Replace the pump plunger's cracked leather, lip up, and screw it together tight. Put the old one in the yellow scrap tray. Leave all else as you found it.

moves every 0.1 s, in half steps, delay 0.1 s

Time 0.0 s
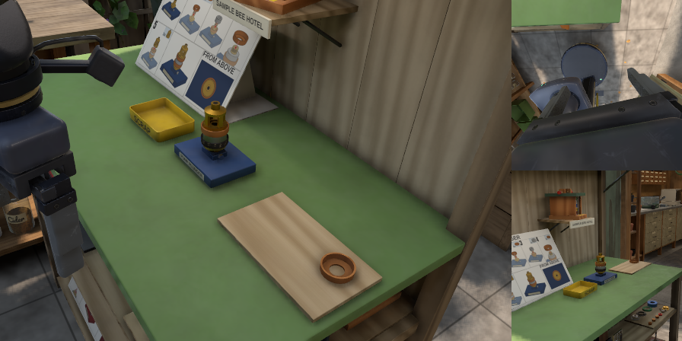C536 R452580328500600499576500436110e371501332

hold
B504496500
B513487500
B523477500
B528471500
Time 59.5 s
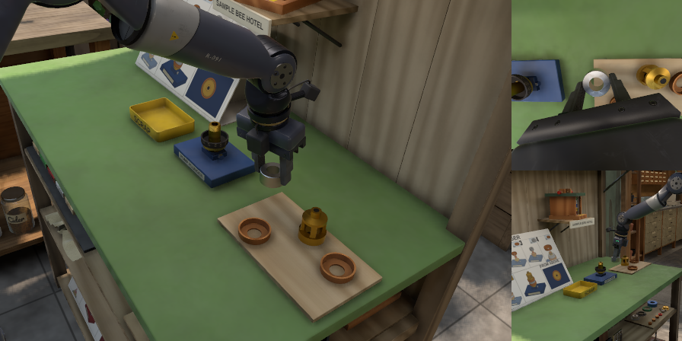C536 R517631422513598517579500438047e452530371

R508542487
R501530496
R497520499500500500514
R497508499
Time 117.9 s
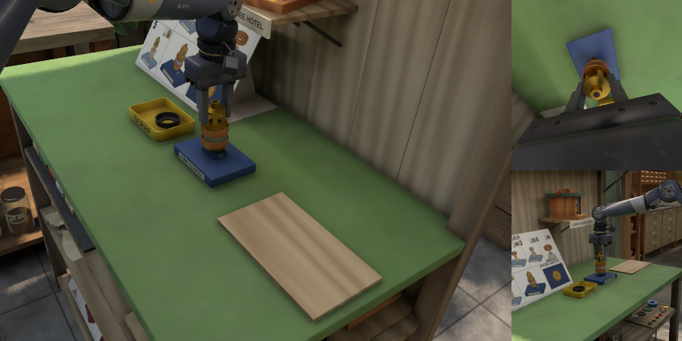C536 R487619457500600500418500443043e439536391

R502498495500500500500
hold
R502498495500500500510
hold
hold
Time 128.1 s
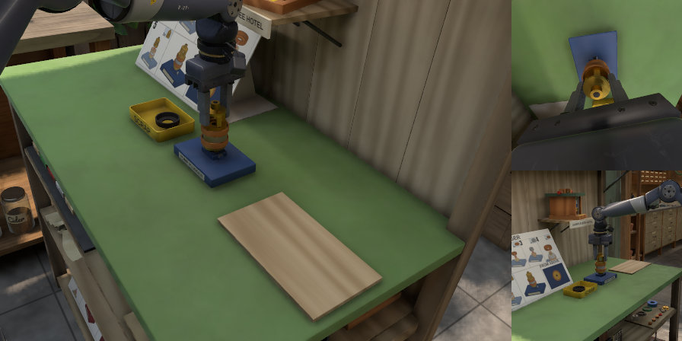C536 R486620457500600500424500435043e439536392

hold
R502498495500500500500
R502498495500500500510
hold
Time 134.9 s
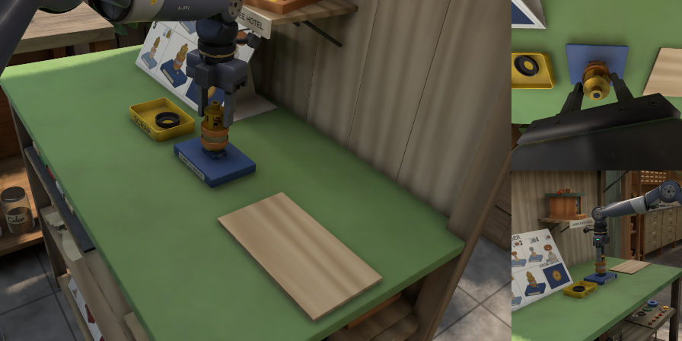C536 R487620457500600500592499462053e439536392

R501498497500388500500
R499500498500388500500
R499500498500390500500
R499498498502388499500
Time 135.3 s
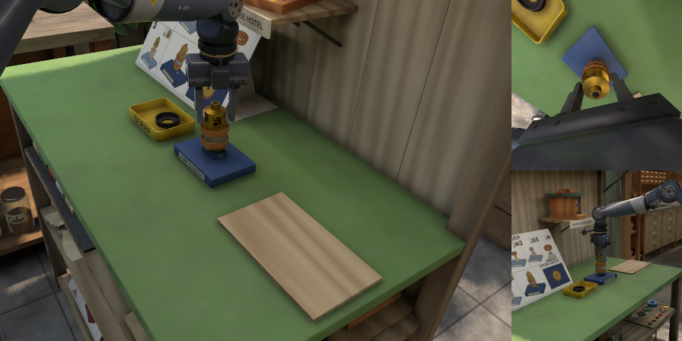C536 R487620457500600500590500544053e439536392

R499498498502390499500
R499498498500396500460
R499498498500434500460
R499498498500476500460
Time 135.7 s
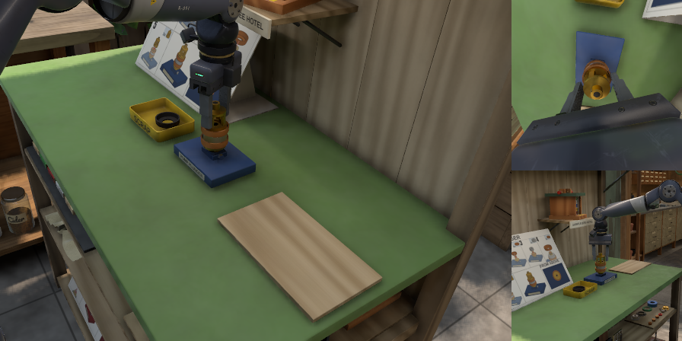C536 R487620457500600500534500594046e439536391

R499498498500496500460
R499498498500508500490
R499498498500546500490
R499498498500586500490
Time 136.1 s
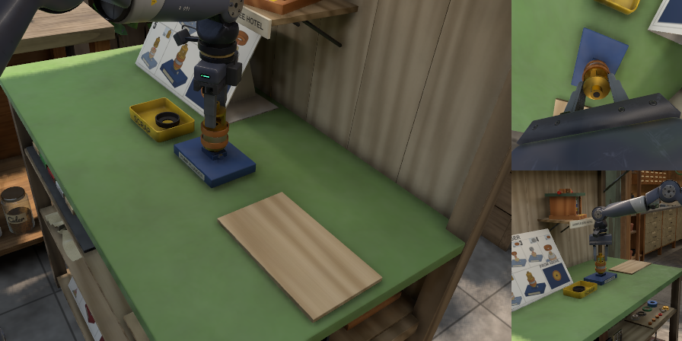C536 R487620457500600500531500595043e439536391

R499498498500606500500
R499498498500610500500
R499498498500608500500
R499498498500608500500
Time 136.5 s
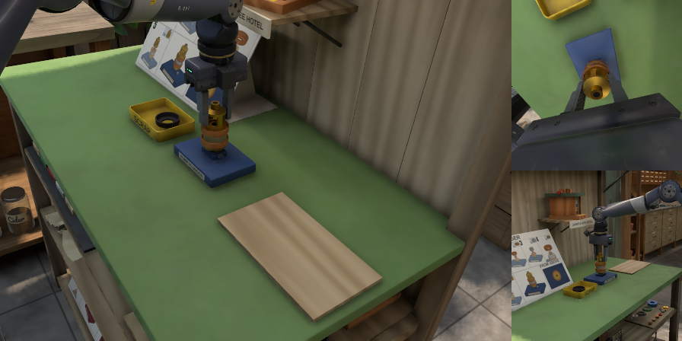C536 R487620457500600500591499541043e439536391

R501498497501608502500
R501498497501608502500
R501498497501608502500
R502498499501610502500
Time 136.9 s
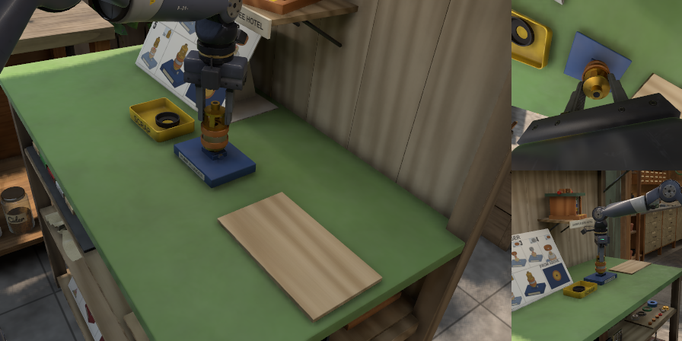C536 R487620457501600500593499462043e439536391

R502498499501610502500
R502498499501604502500
R502498499501584502500
R503498497500566500500
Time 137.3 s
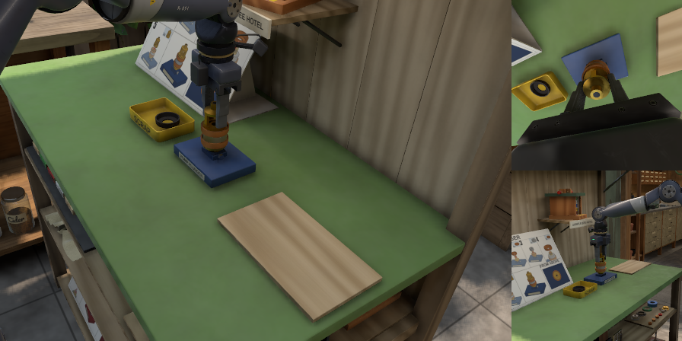C536 R486620457500600500539500408043e439536392

R503498497502558499500
R503498497502556499500
R503498497500554500500
R501498497500552500500
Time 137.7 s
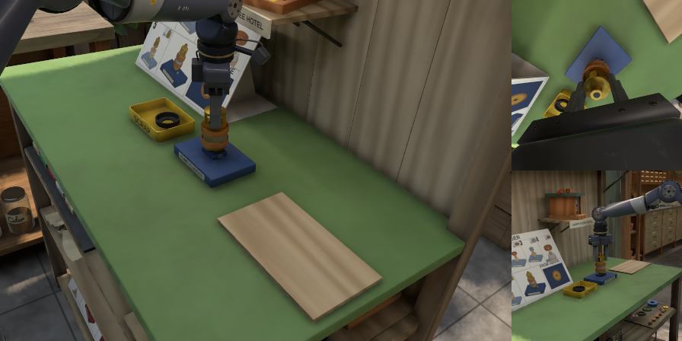C536 R487620457500600500498500400043e439536392

R499498496500534500500
hold
hold
R499498498500502500527
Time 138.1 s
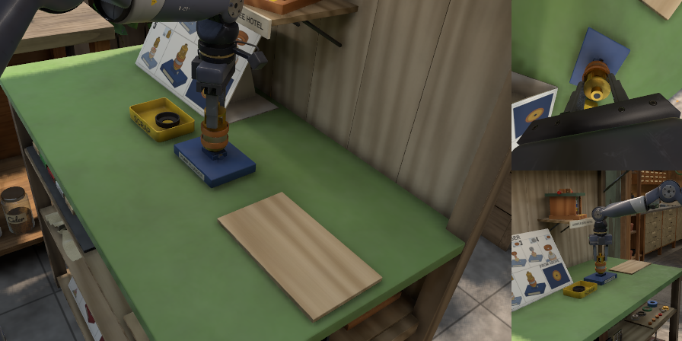C536 R487620457500600500480500402043e439536391

hold
hold
hold
hold
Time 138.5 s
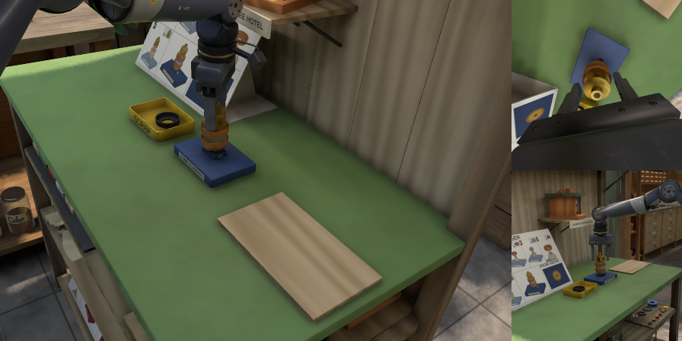C536 R487620457500600500479500402066e439536392

hold
R499494496500500500506
R499470496
R499442496500500500510
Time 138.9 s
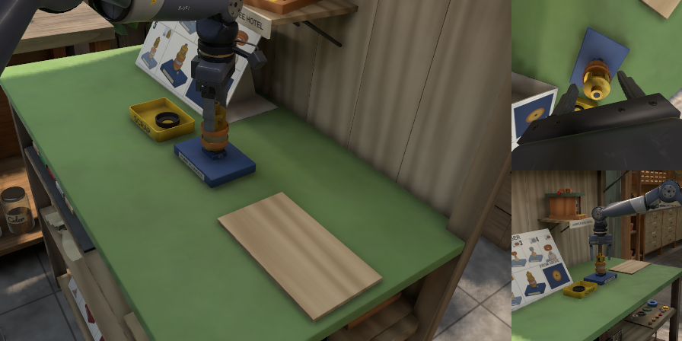C536 R487618457500600500479500402076e439535391

R494416489
R486402479500500500510
R466416453
R450436431501500502506
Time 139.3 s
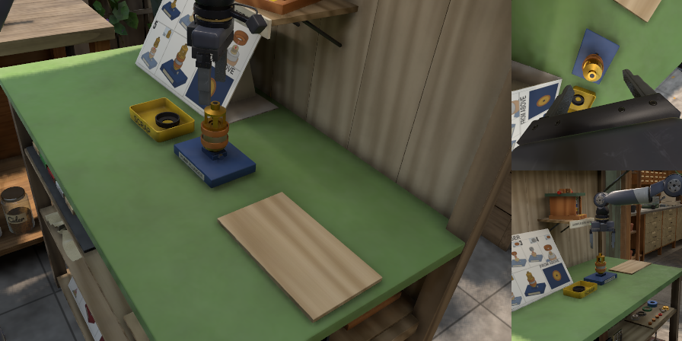C536 R483600452500600500479500402095e434526384

R450456433
R464470447500500500500
R481486471
hold
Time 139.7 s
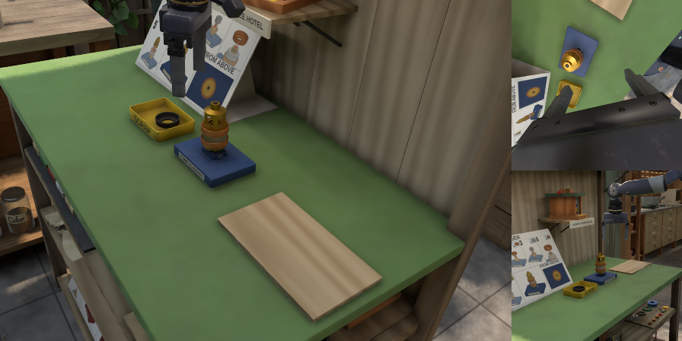C536 R475593441500600500479501402100e427517375

hold
hold
hold
hold
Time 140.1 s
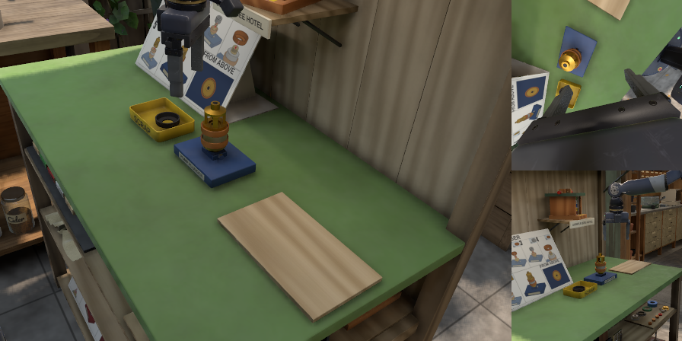C536 R475593440500600500479500402100e427516374

hold
hold
hold
hold
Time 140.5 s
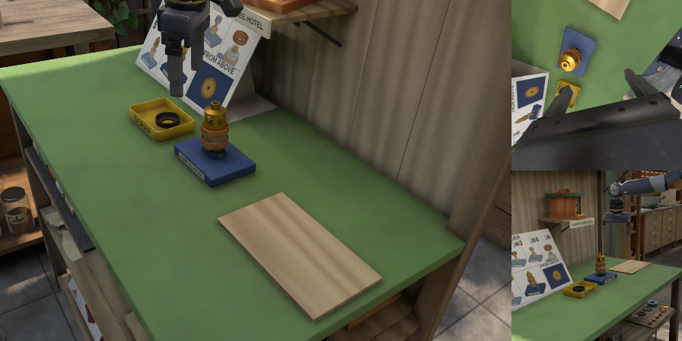C536 R475593440500600500479500402100e427516374

hold
hold
hold
hold
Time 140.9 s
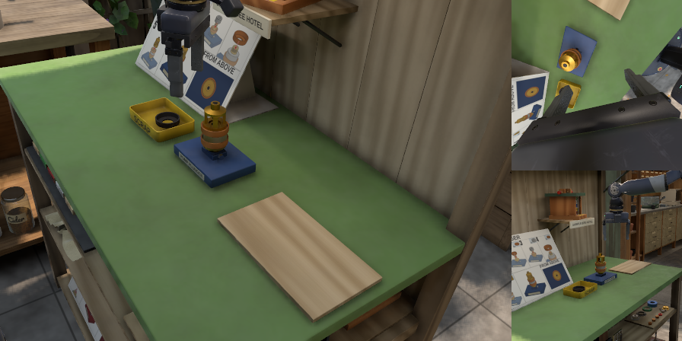C536 R475593440500600500479500402100e427516374

done
